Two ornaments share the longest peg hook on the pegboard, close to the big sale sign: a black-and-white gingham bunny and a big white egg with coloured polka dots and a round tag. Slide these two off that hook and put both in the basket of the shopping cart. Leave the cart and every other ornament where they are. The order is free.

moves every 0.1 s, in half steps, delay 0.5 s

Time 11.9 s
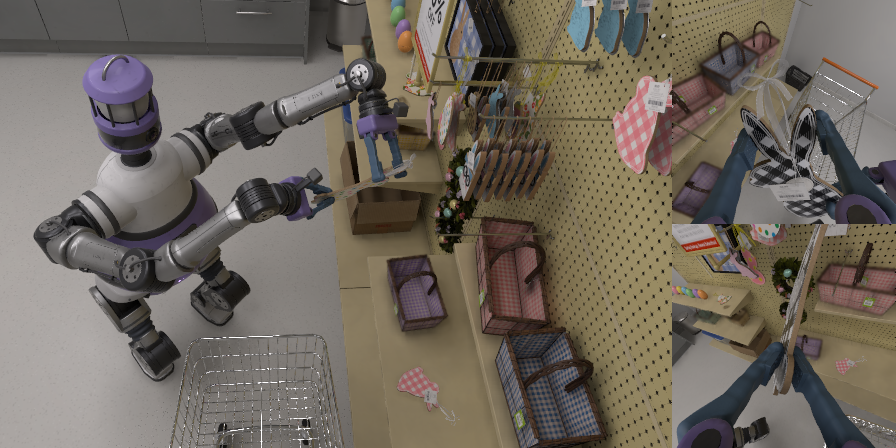C554 R516749447567554552532542415003e419771405 L547725443529556422432455442065e469744494

L498494508
L491484524
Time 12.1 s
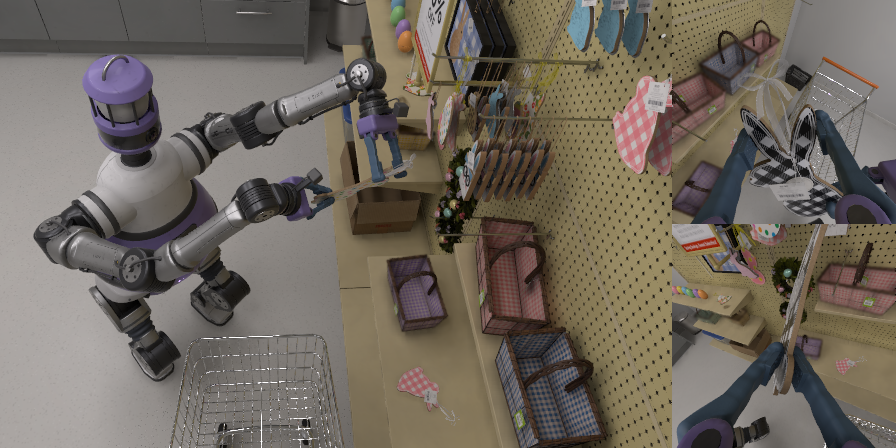C554 R516749447566554552532542415003e419771406 L547725443529556422432455442068e469744494

L487472542
L486464552501498497500
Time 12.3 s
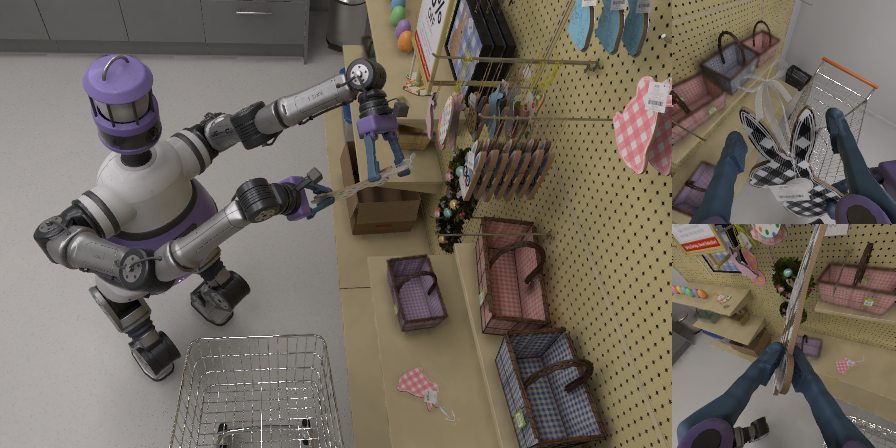C554 R516749447567554552533542415003e419771406 L547725443529556422432455442092e469744494

L491472544501496497500
L494488522e502502496
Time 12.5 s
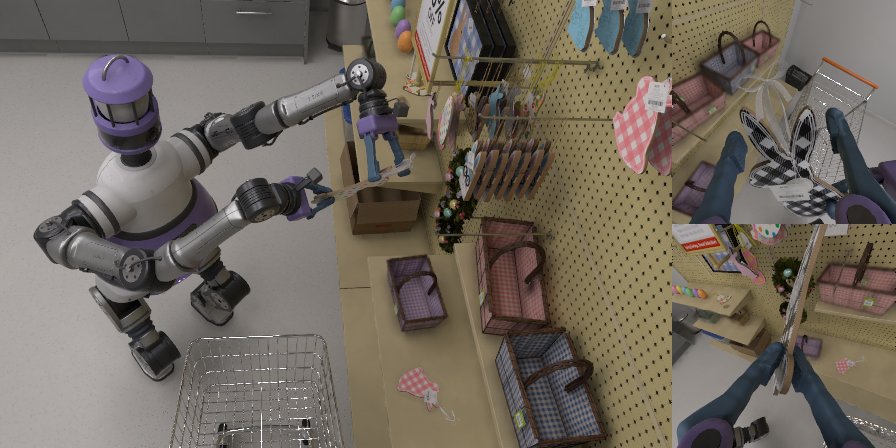C554 R516749447567554552533542415003e419771406 L547725443529556422432455442092e469744494

L500498504e515518487
Le522522485
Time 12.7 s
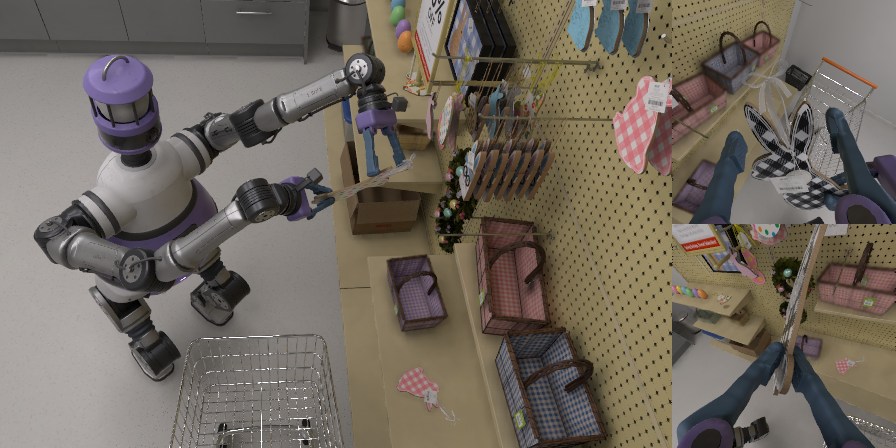C554 R516749447567554552533542415003e419771406 L545722446529556422432455442092e468743495

Le522522490
Le521522493
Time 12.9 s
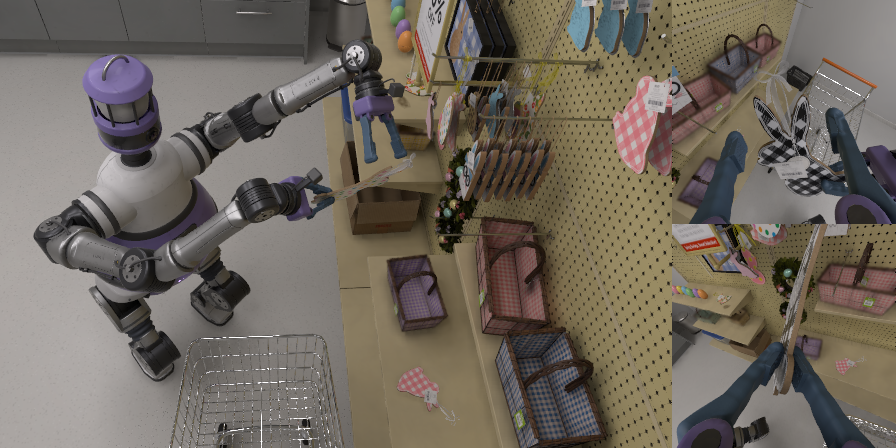C554 R516749447567554552533542415003e419771405 L544718453531556423432456441092e467740498

Le522522494
Le522520494
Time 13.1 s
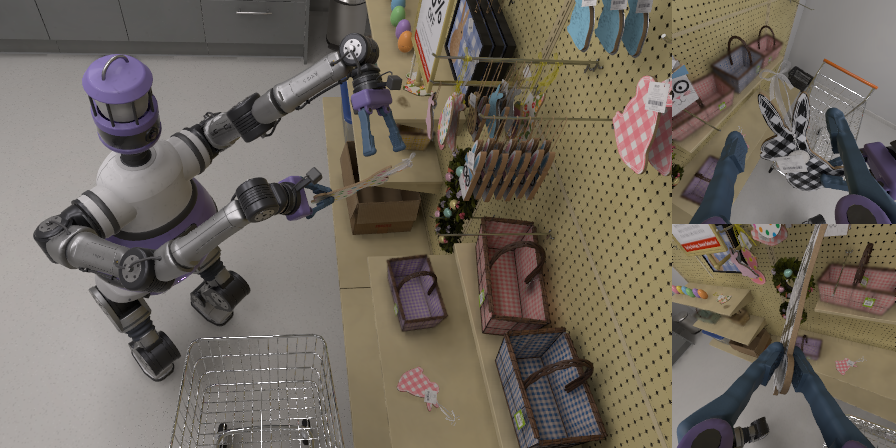C554 R516749447567554552533542415003e419771405 L543717454531556423433456441092e467741497

Le523520496
R498502497 L505498509500494496508
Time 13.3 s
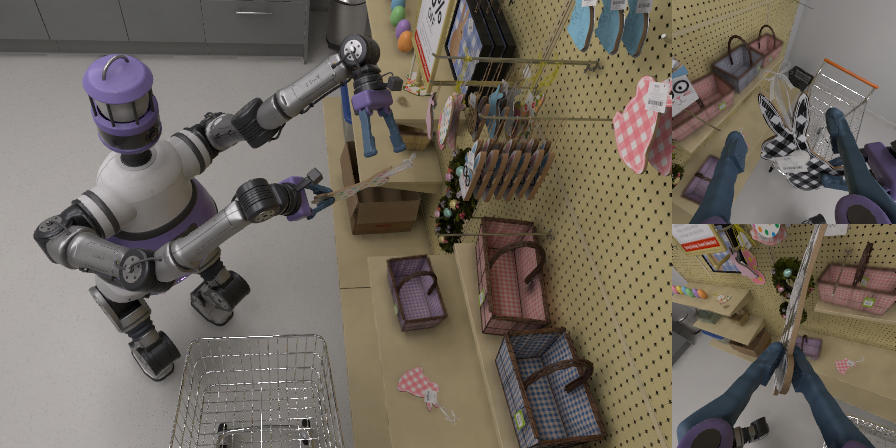C554 R516749447567554552532542415003e419771405 L544717453531556423433456441092e471744495

R493508492499500503500 L515496526500486488500e503520485
R485516481496502509500 L520496535502478483500
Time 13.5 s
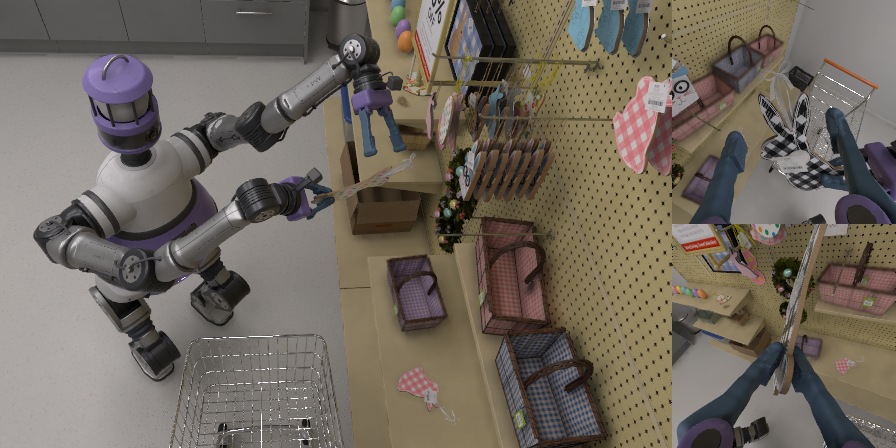C554 R516749447567554552532542415003e419771405 L544717453531556423433456441092e472745495

R475528468494504513500e493512479 L525498539501474481500
R463542455492504518500 L525498539501474481500
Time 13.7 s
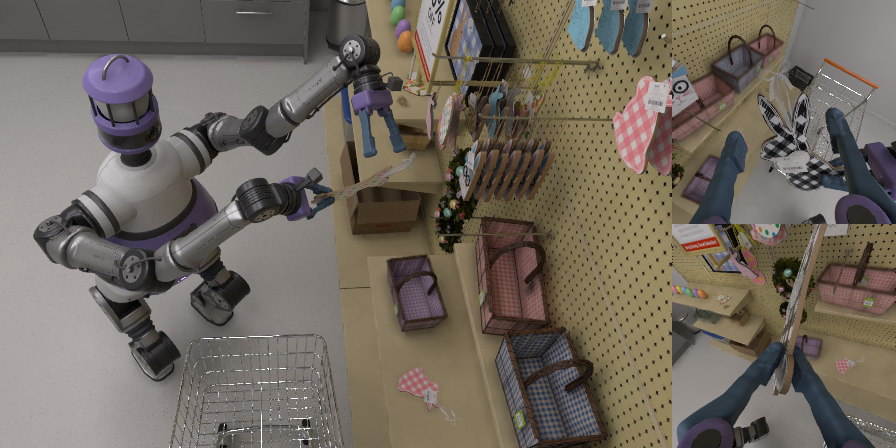C554 R516749447567554552533542415003e419771405 L544717453531556423433456441092e475748494

R452556440491504524500 L524498542501474481500
R446560434486506529500 L522494550501474481500
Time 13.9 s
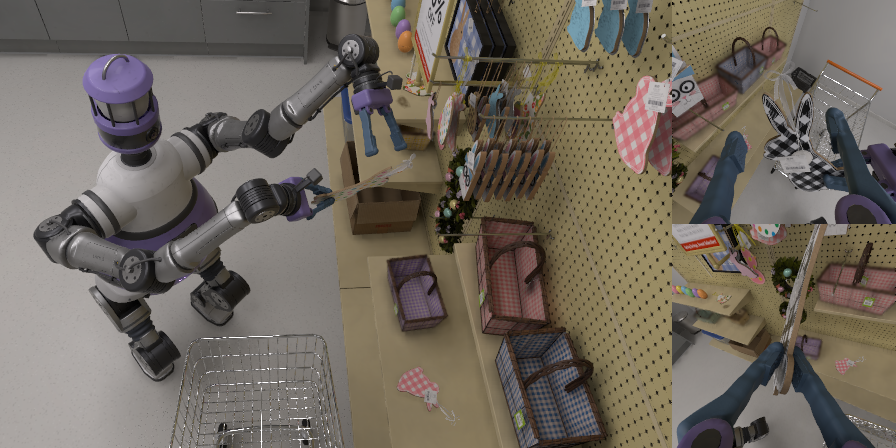C554 R515749446566554552532542415003e419771405 L545717455535555424434458438095e476749493

R443560433485506530500 L518490564500474484500
R444558435486506531500 L514486577501474486500
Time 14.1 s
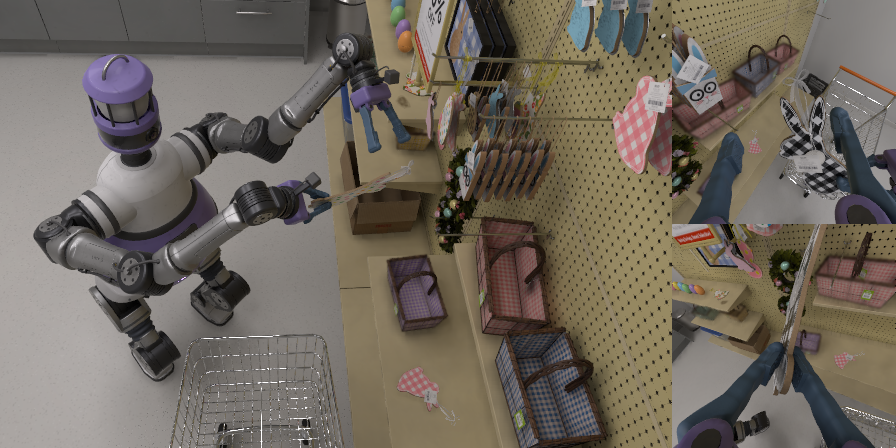C554 R513752444565558550530541414003e418771404 L547717459546553428437462432100e476752491

R448554437486508531500 L509486580501474486500
R450548441484508532500 L508490571503474485500
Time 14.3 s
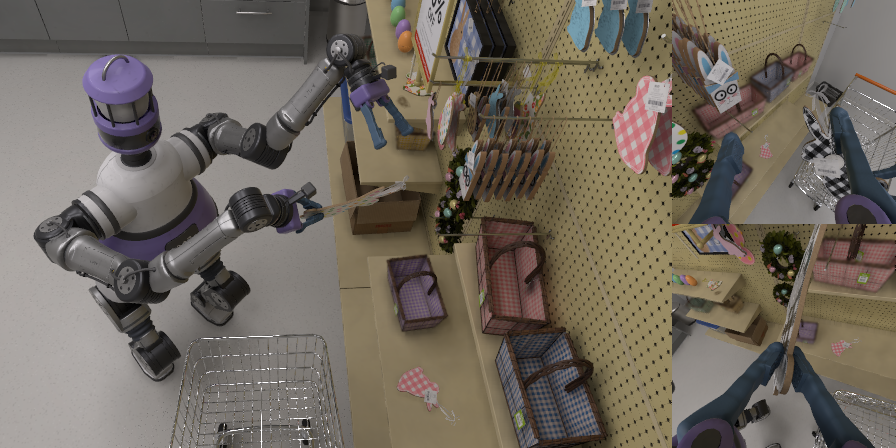C554 R507759436560566546523540411003e415775397 L551717465559548435442468425100e475756486

R452542444484508532500 L511496556507474484500
R453538446484508532500e482482489 L516502539509474483500
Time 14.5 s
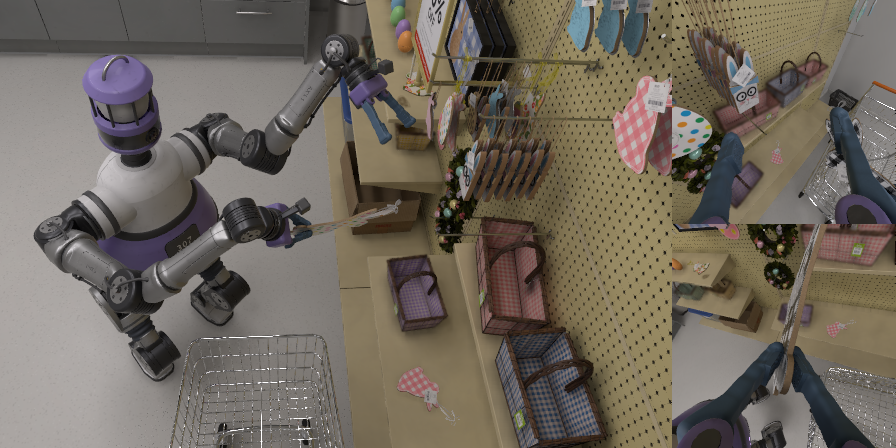C554 R503764431555573542518538409003e414775395 L552716470566545439447471421100e475757485

R454538448484508532500e478474490 L516504528509476483500
R454536448486508531500e477470492 L517506522509476483500e517544486
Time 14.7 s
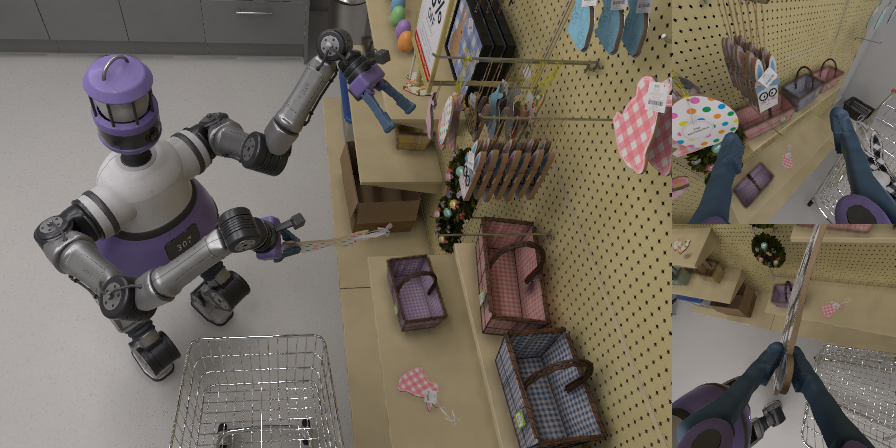C554 R495772422545583535510534406003e410777389 L554714481576540448455475414100e476759485

R456534451486508531500e478470499 L516506521511474482500e530554492
R458532450486508531500e483470503 L517508518511476482500e535558496
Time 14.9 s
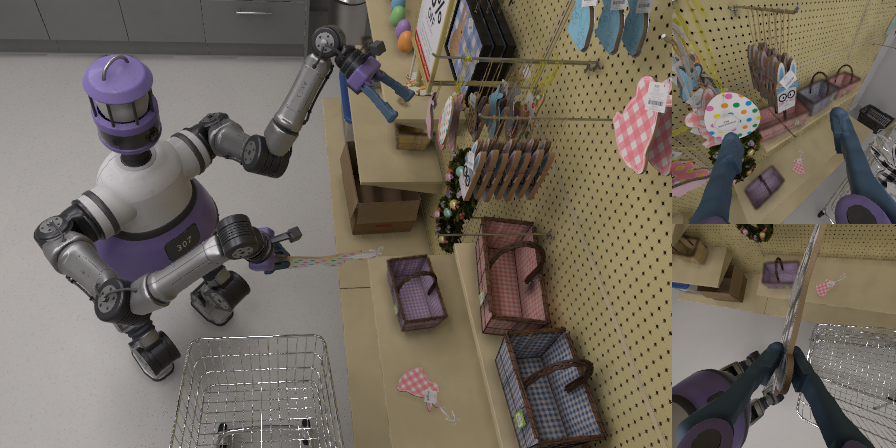C554 R491775417537588530505530405003e409777388 L554713486581537455460478411100e476760484

R457532453486506531500e487470505 L518508515511478482500e535558501
R457532453486506531500e490474506 L515506514510480485500e530550504
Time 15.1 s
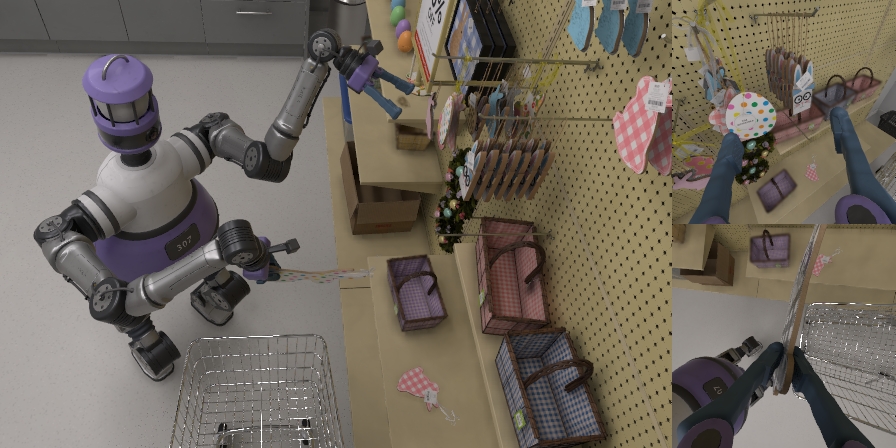C554 R486780411527594523498524403003e407775387 L556714490587533464468483407100e477763482

R457534453484508532500e495480507 L511504512506482487500
R457544453484508532500e494484506 L507502508504488491500
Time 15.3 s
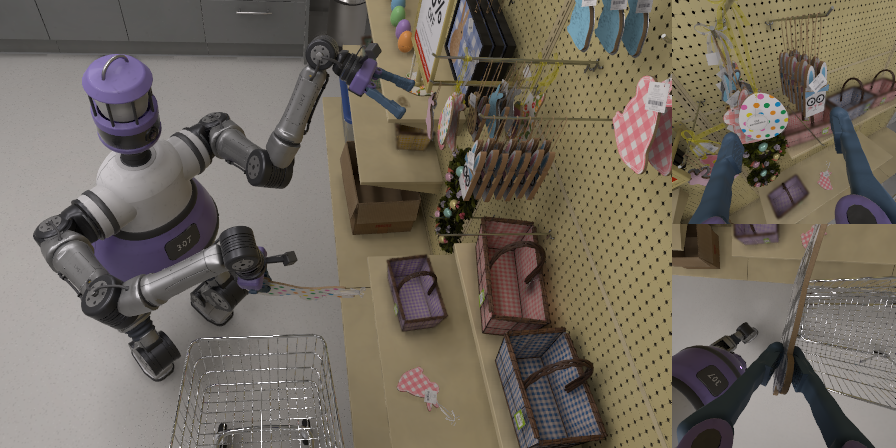C554 R481784405516597517493519402003e405772386 L558714492592528474476489404100e479768481

R458556455486508531500e493488504 L503502505502494496500
R459568457485508530500e496492500 L502502503501496497500
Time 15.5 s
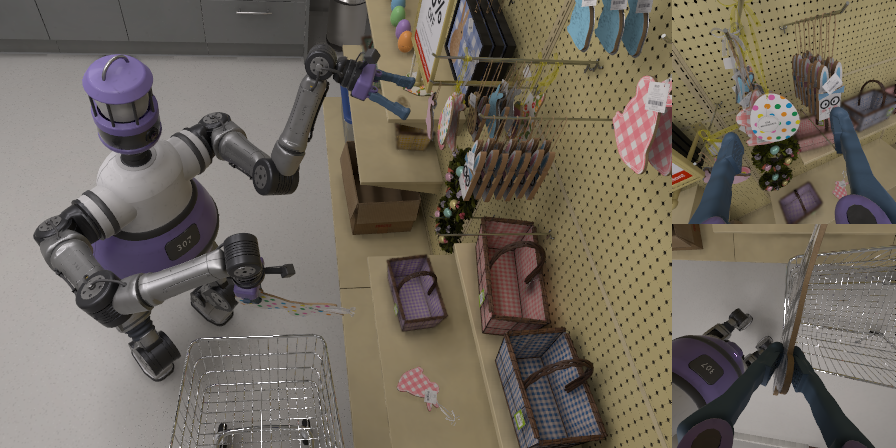C554 R475789399501599510487510401003e402767386 L560715495597521486486496401100e484777481

R464580461485506527500e498496501
R471592466488504523500e504500502
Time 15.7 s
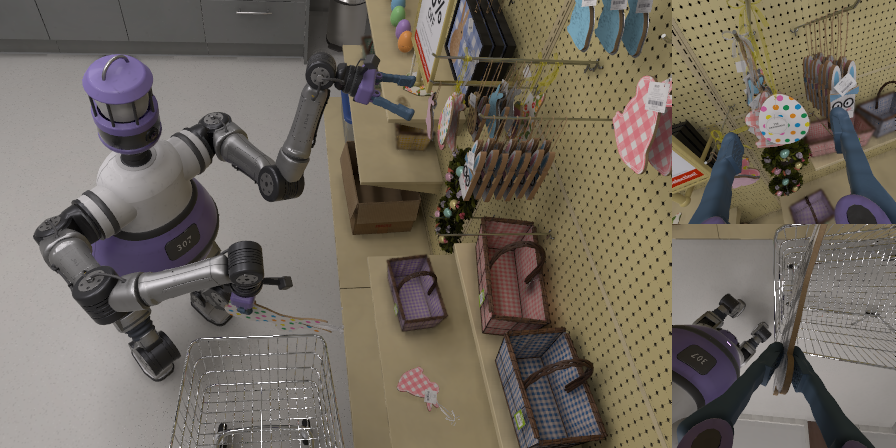C554 R471791395492600506484505401003e401766387 L561716496598517491491498400100e486780481

R477598472492504518500e510516497
R482600480494504513500
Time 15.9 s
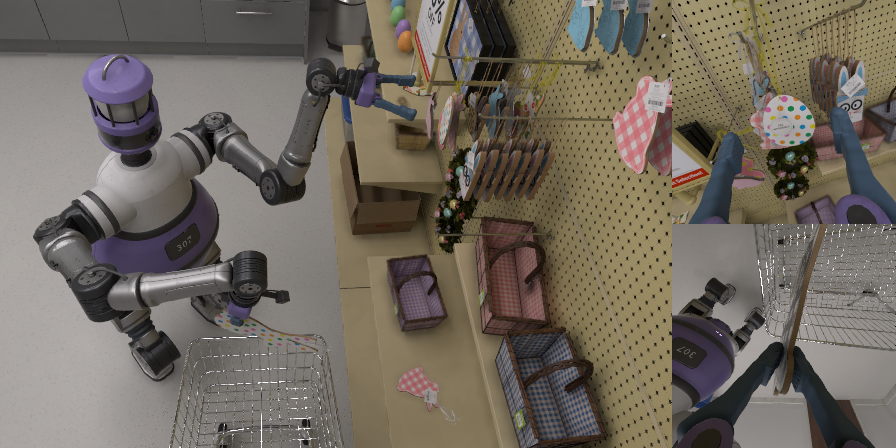C554 R467797390480598501481497402003e400764387 L562716496599515495495500400100e487783481

R489604488496502509500
R493604492497502506500
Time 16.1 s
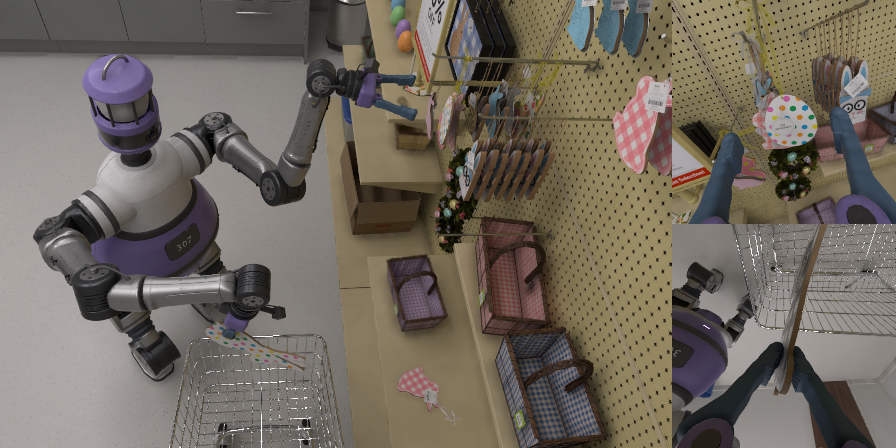C554 R462805385469595496479489403003e400763387 L562716497599514497497500400100e487784481

R496604498
R500604500498500501500
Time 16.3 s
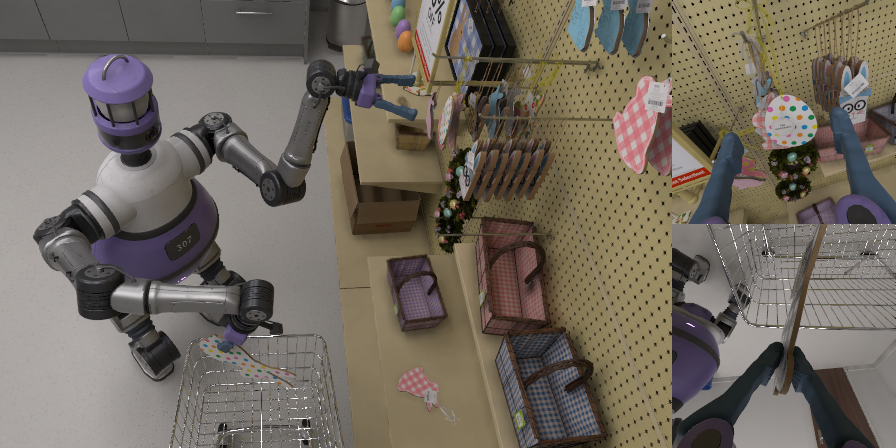C554 R459818381459591492478482404003e401765387 L562716497599514497497500400100e487784481

R500604500
R500604500
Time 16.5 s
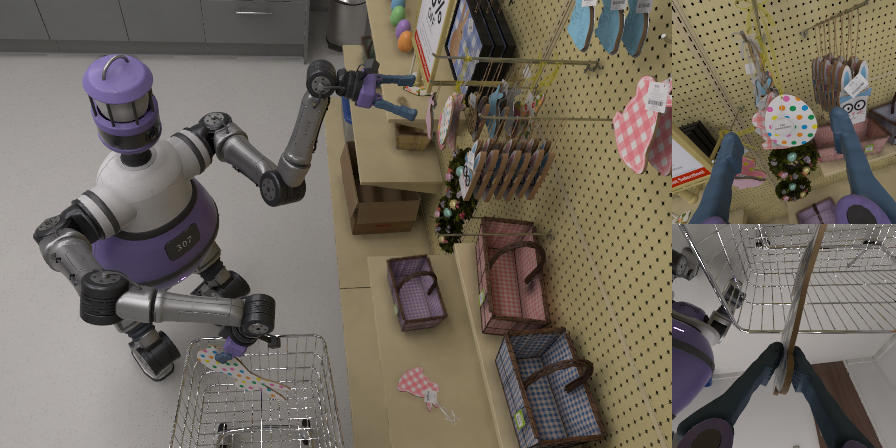C554 R457830379456589491478480404003e402770385 L562716497599514497496500400100e487784481

R500604500
R500604500498500501500
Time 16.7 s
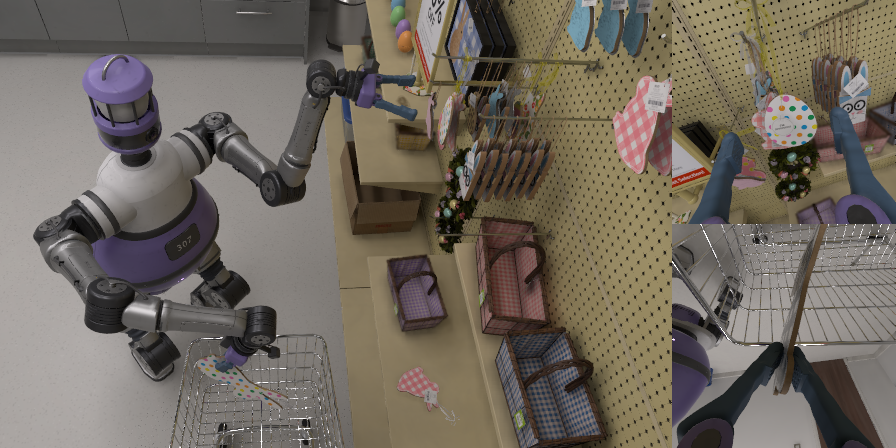C554 R457839379454588491478479405003e403773384 L562716497599514497496500400100e487784481

R500604500
R502604499
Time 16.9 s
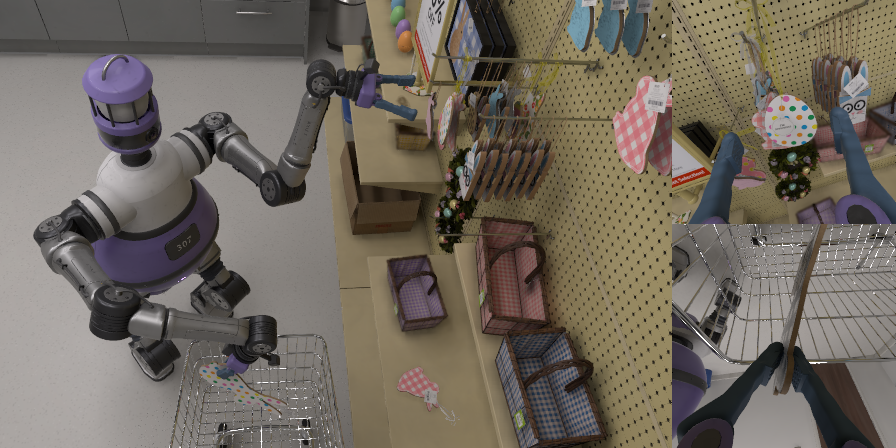C554 R457851379453588491478478405003e405778383 L562716497599514497496500400100e487784481

R500604500e512580509
R500602500e511584512
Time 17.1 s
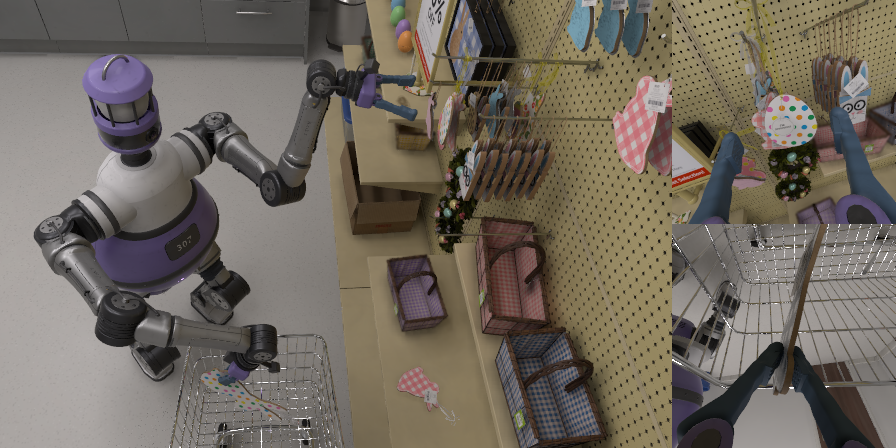C554 R456862379453588491478478405003e406785383 L562716497599514497496500400100e487784481

R500604500498500501500
R500594500
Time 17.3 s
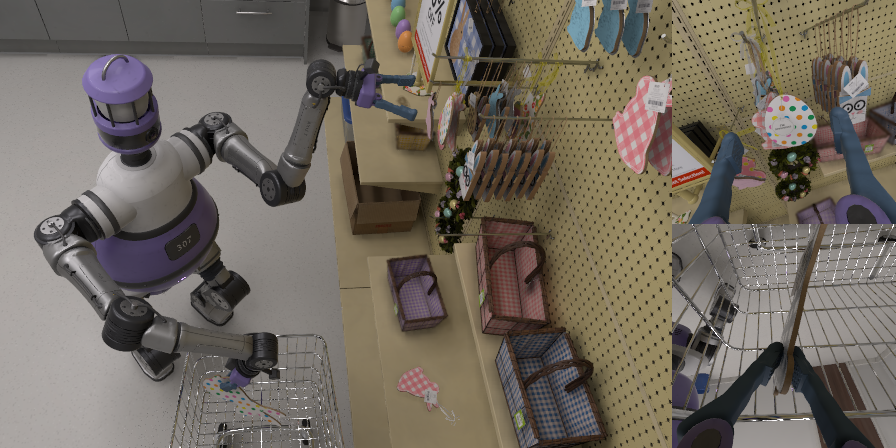C554 R456874379453587490478478405003e409792383 L562716497599514497496500400100e487784481

R503576501
R500554500 L498498501
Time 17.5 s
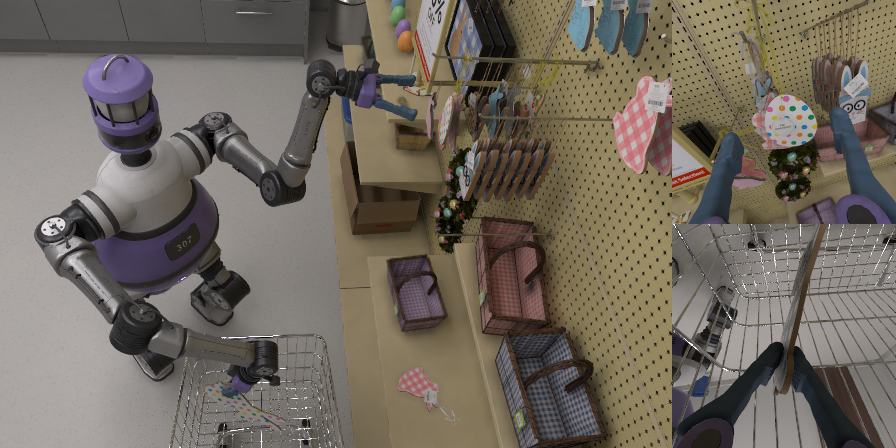C554 R456886379452587490478477405003e411799384 L562716497599514497496500400100e487784481

R500530500
R500516500
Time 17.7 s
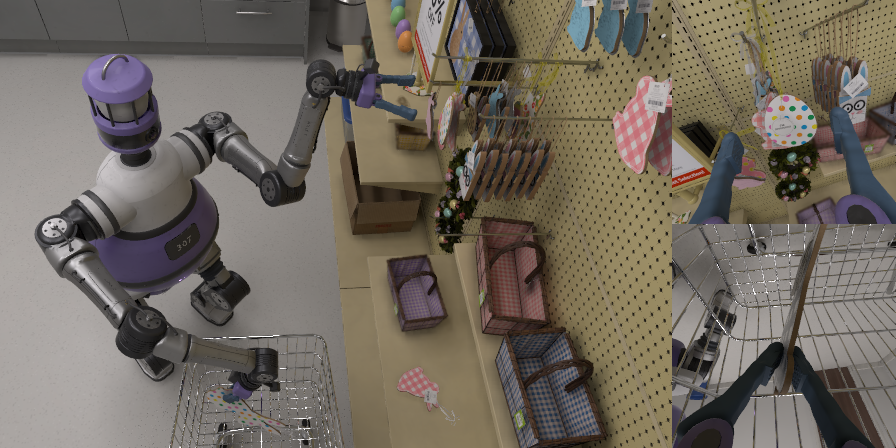C554 R456898379452587490478477405003e412809386 L562716497599514497496500400100e487784480

R500512500e496518505
R500508500
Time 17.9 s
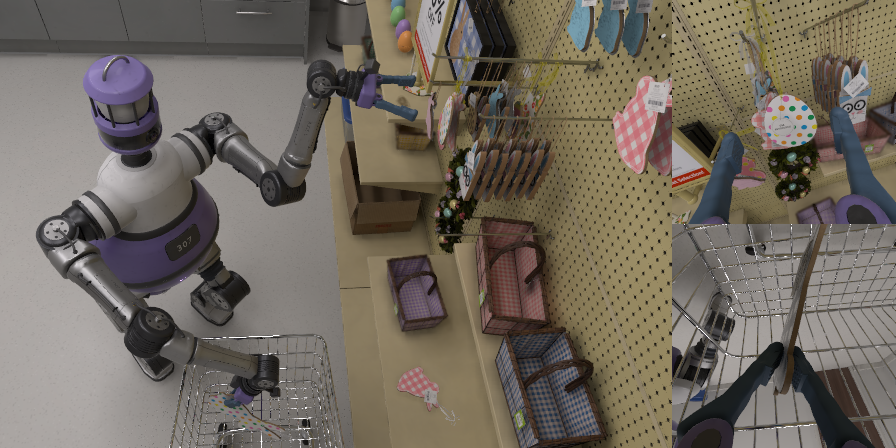C554 R456908379451587490478477405003e414817390 L562716497599514497496500400100e487784481

R500504500
hold
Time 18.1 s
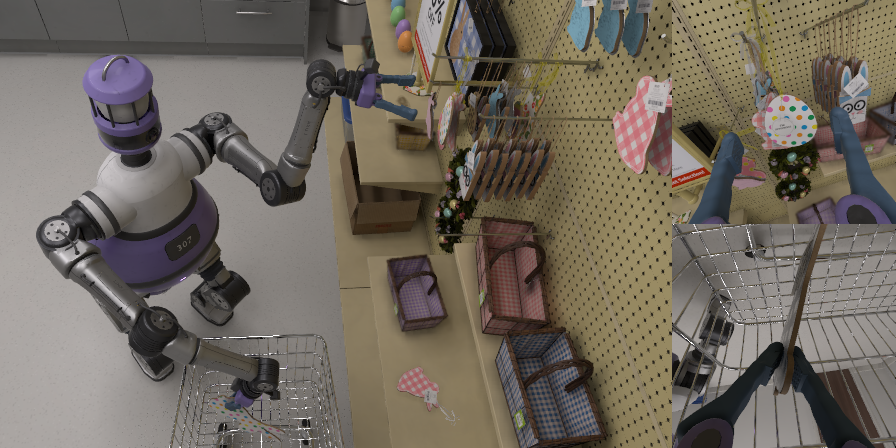C554 R456913379452587490478477405003e415824394 L562716497599514497497500400100e487784481

hold
hold
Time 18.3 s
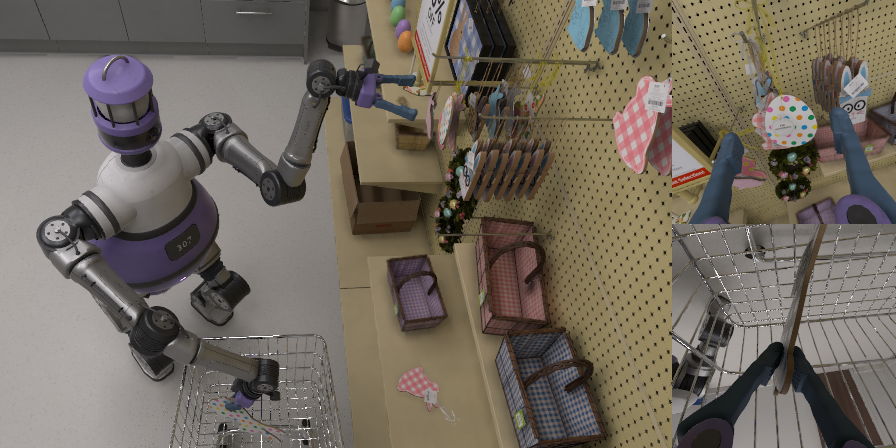C554 R456914379452587490478477405003e415824394 L562716497599514497497500400100e487784481

R500500500500500500540
R500500500500500500540
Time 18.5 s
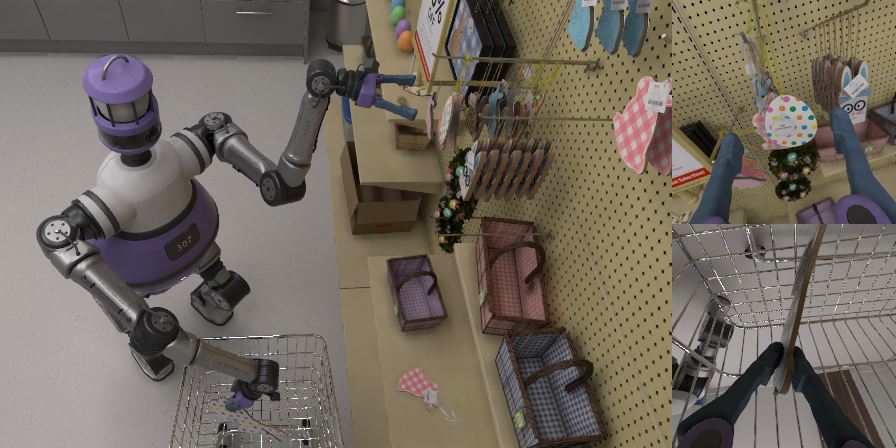C554 R456915379452587490478477405003e415826394 L562716497599514497496500400100e487784481

R500500500500500500540
R500500500500500500533
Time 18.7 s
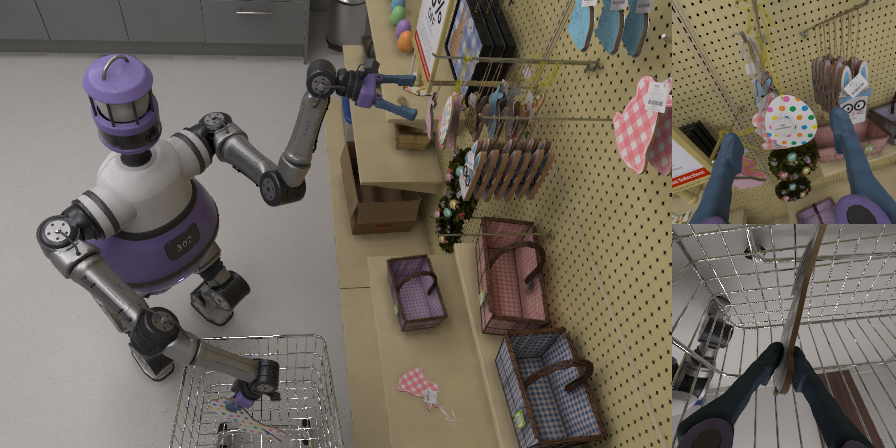C554 R456915379452587490478477405003e415826395 L562716497599514497496500400100e487784481

hold
hold
R505492501
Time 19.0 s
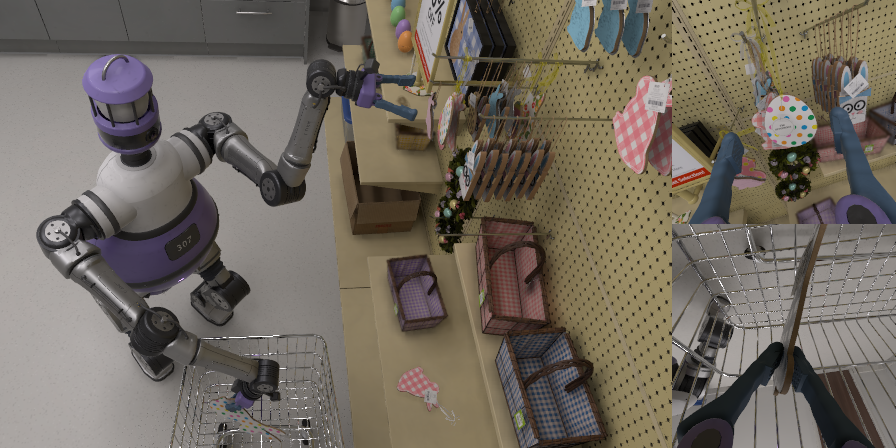C554 R456915379452587490478477405007e415826395 L562716497599514497496500400100e487784481

R511480503
R518466503
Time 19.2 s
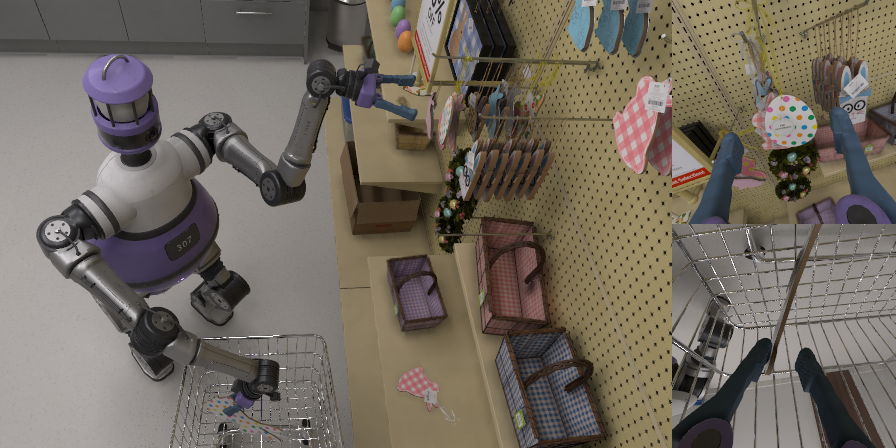C554 R456915379452587490478477405043e415826395 L562716497599514497496500400100e487784481

R526454506
R526452506
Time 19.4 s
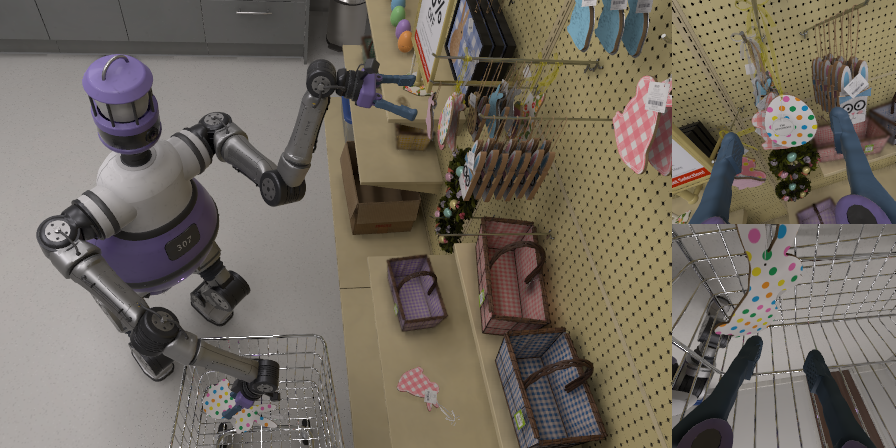C554 R456915379452587490478477405050e415826395 L562716497599514497496500400100e487784481

R522460506
R514474504
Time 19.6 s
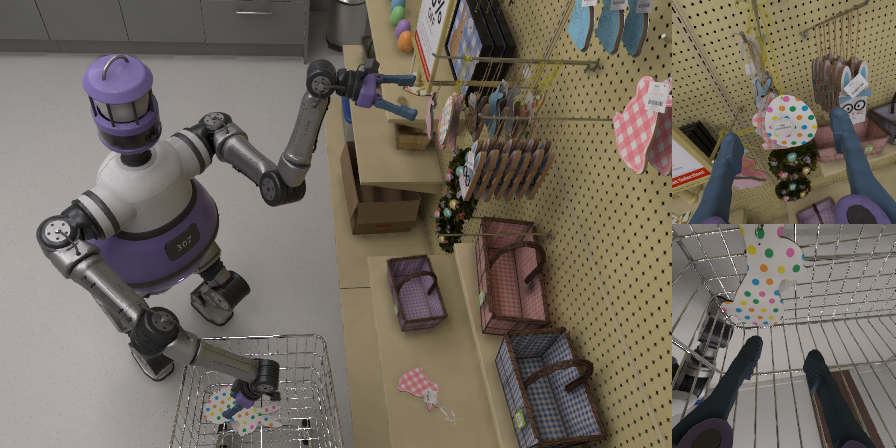C554 R457915379452587490478477405050e415826395 L562716497599514497496500400100e487784481

R507488500
R502498499
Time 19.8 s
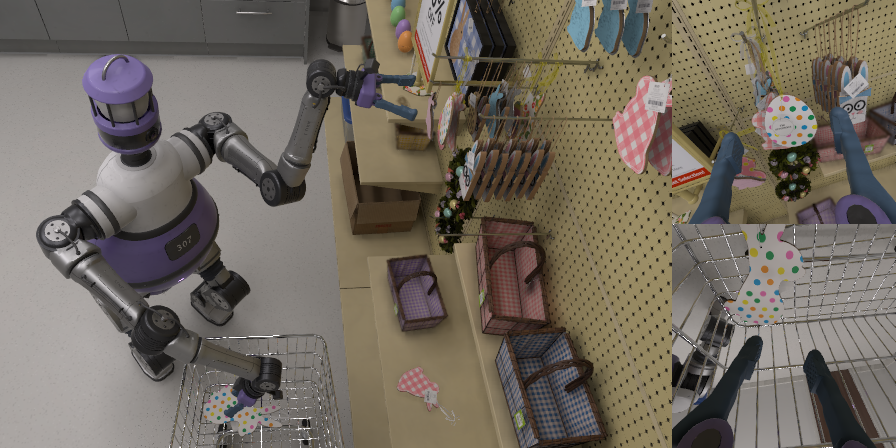C554 R459911379452587490478477405050e416824395 L562716497599514497497500400100e487784481

hold
hold
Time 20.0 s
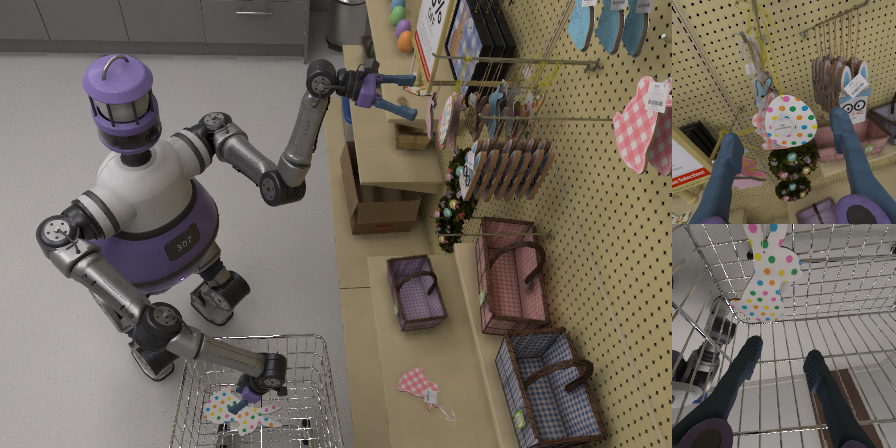C554 R462906380452587490478477405050e417822396 L562716497599514497497500400100e487784481

hold
hold
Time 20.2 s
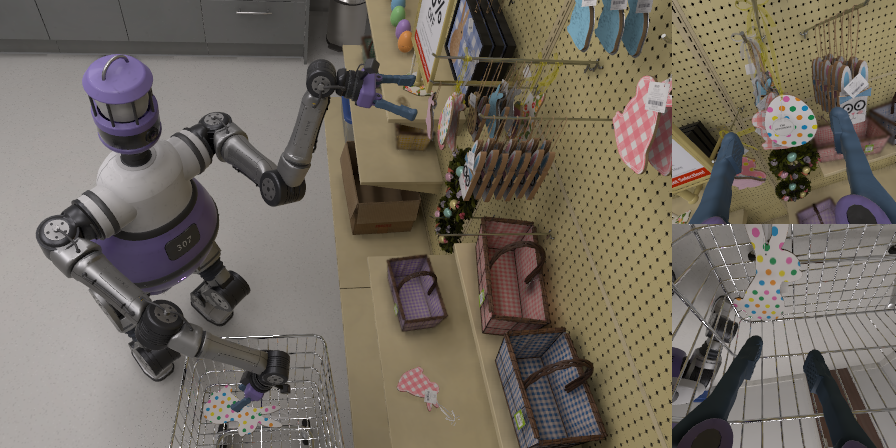C554 R463902380452587490478477405050e418820397 L562716497599514497497500400100e487784481

hold
hold
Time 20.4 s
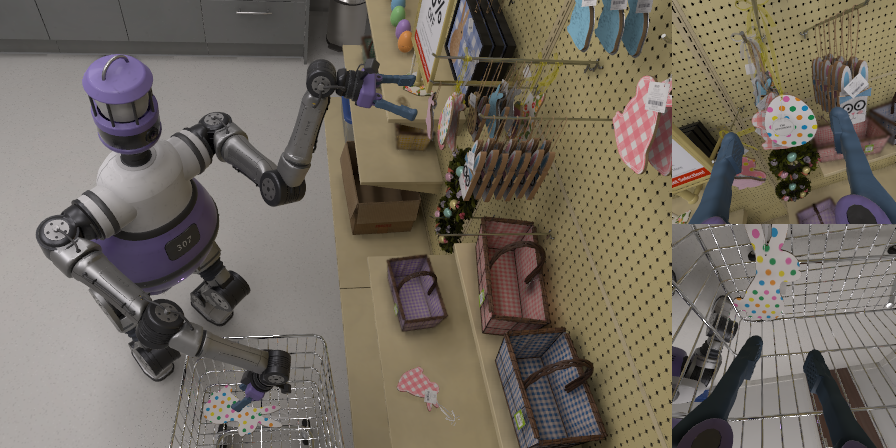C554 R464902380452587490478477405050e418820397 L562716497599514497497500400100e487784481

hold
hold
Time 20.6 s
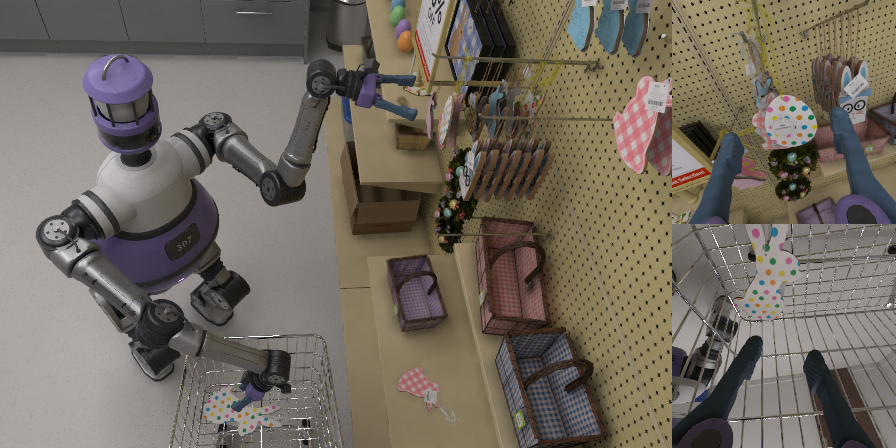C554 R464902380452587490478477405050e418820397 L562716497599514497496500400100e487784481

hold
hold
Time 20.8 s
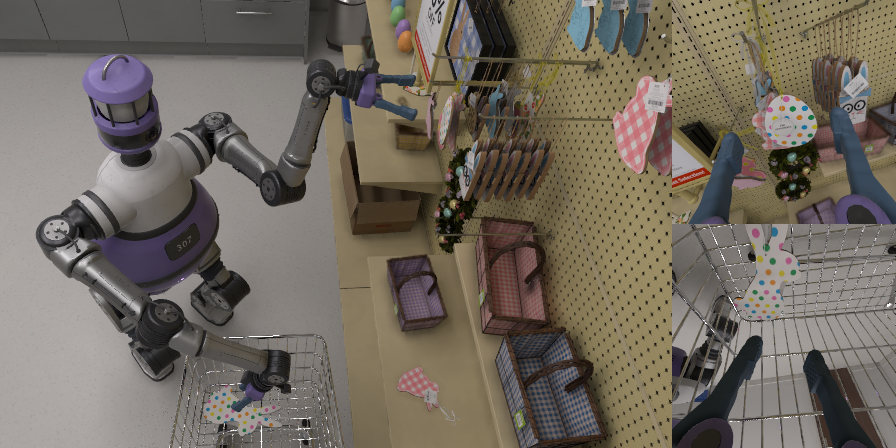C554 R464902380452587490478477405050e418820397 L562716497599514497496500400100e487784481

hold
hold
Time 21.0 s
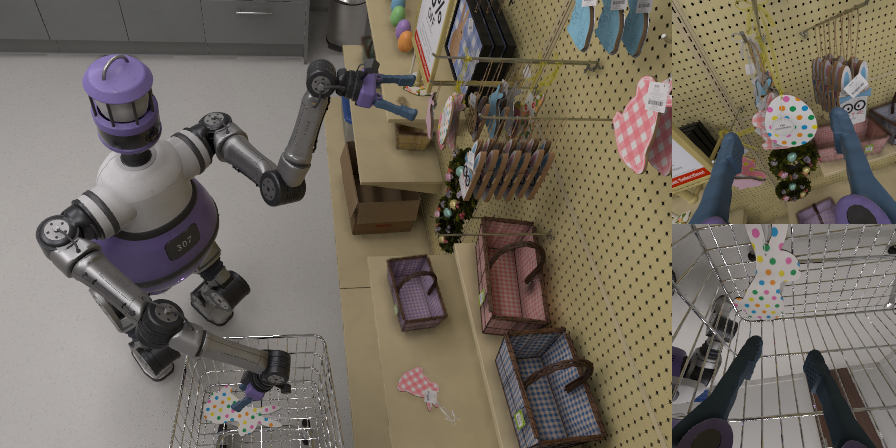C554 R464902380452587490478477405050e418820397 L562716497599514497497500400100e487784481

hold
hold
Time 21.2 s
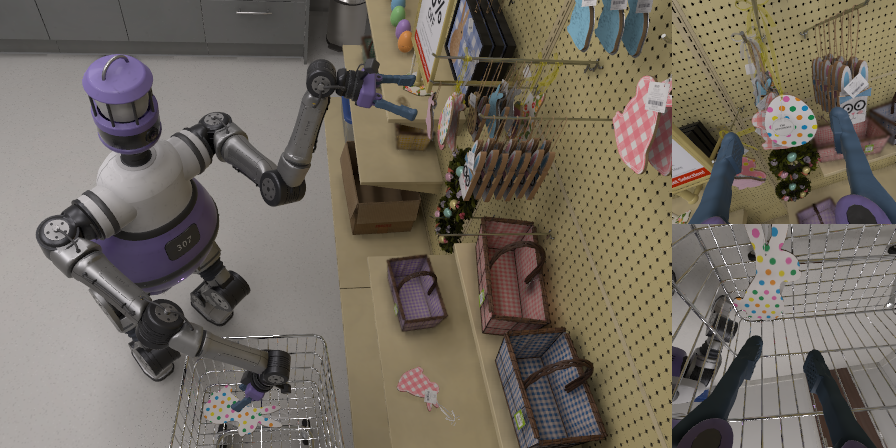C554 R464902380452587490478477405050e418820397 L562716497599514497497500400100e487784481

hold
hold
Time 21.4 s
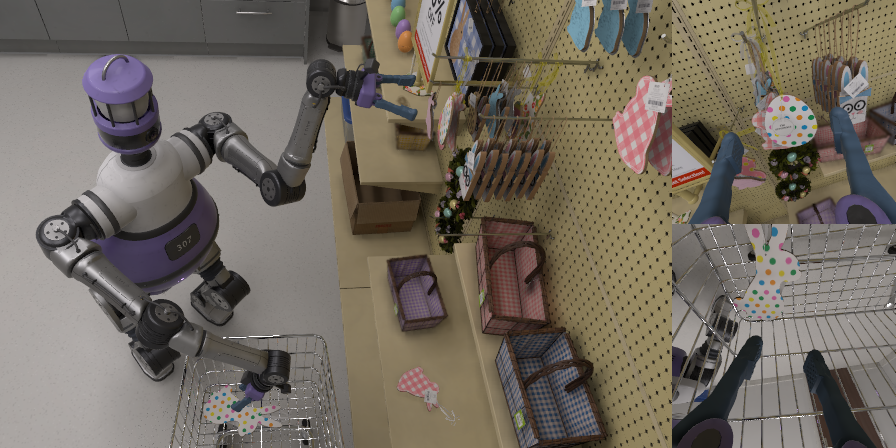C554 R464902380452587490478477405050e418820397 L562716497599514497497500400100e487784481

hold
hold
